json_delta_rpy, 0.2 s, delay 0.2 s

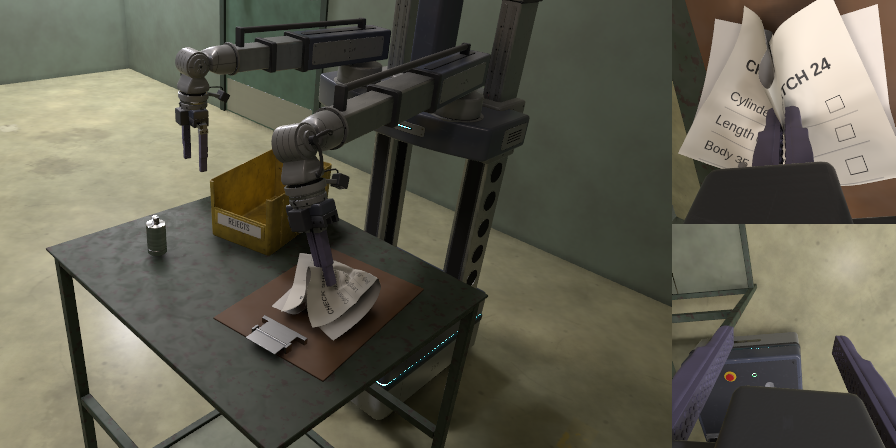R 609 -202 37, 0 0 -100, -17 -98 0, 80. L 751 391 55, -3 38 -92, 8 -92 -38, 2. Camera 1398 955 623, -67 -57 -47, -68 72 9

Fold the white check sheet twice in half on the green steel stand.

{"left": {"position": {"x": -13.2, "y": -0.8, "z": -3.0}, "rotation": {"roll": -7.8, "pitch": -0.8, "yaw": 0.1}, "grip": 0.00}}
